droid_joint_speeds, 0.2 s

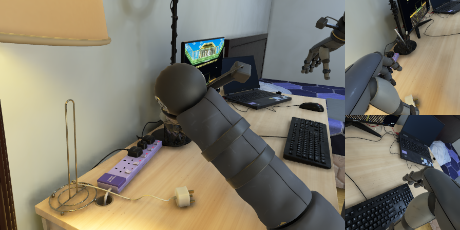R joints 110 9 -92 91 -107 86 -97, 544 63 291, 0 0 -100, 100 0 0, 96, tips 15 -12 123, 21 106 124, 4 106 125, -13 107 122, -28 104 102. L joints -40 41 90 103 102 -97 -17, 216 583 214, 23 -37 -90, -97 -12 -19, 55, tips 16 0 125, 15 -95 126, 6 -44 74, -10 -40 66, -21 -39 60. Torso joints 609. Camera -269 726 452, 93 -16 -34, -16 -99 2

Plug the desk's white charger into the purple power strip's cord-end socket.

[0.00, 0.00, 0.00, 0.01, 0.00, 0.00, 0.00, 0.00, 0.000, 0.000, 0.000, 0.000, 0.000, 0.000, 0.000, 0.000, 0.000, 0.000, 0.000, 0.000, 0.000, 0.000, 0.000, 0.14, 0.24, -0.55, -1.10, 0.07, -0.07, -0.50, 0.44, 0.001, -0.013, -0.002, 0.001, 0.012, -0.002, 0.000, 0.000, 0.000, 0.000, 0.000, 0.000, 0.000, 0.000, 0.000, 0.000]
